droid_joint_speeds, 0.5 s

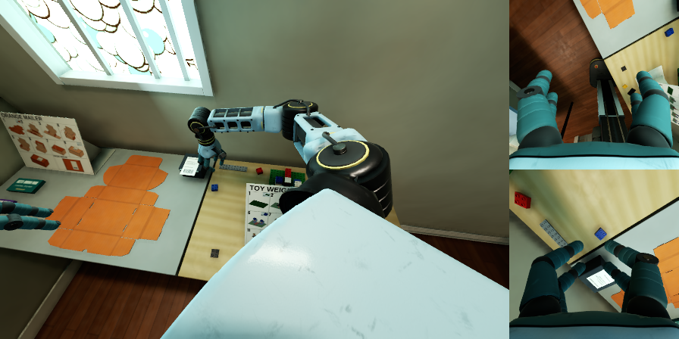R joints 57 52 -69 85 -109 82 125, 507 -302 992, -1 1 -100, 6 100 1, 28, tips 18 -22 131, 19 22 131, -19 22 131, -19 -21 131. L joints 111 42 -93 101 -73 98 -30, 458 152 1266, 0 0 -100, 0 -100 0, 112, tips 19 66 131, 19 -66 131, -19 -66 131, -19 66 131. Torso joints 872. Base. Head -52 54. Camera 100 -58 1563, 36 -46 -81, -79 -62 0

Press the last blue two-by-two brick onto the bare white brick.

[0.05, -0.14, 0.00, -0.14, -0.02, 0.03, -0.01, 0.75, 0.000, 0.000, 0.000, 0.000, 0.000, 0.000, 0.000, 0.000, 0.000, 0.000, 0.000, 0.000, 0.00, 0.00, 0.00, 0.00, 0.00, 0.00, 0.00, 0.00, 0.000, 0.000, 0.000, 0.000, 0.000, 0.000, 0.000, 0.000, 0.000, 0.000, 0.000, 0.000, 0.000, 0.000, 0.000, 0.000, 0.00, 0.00]
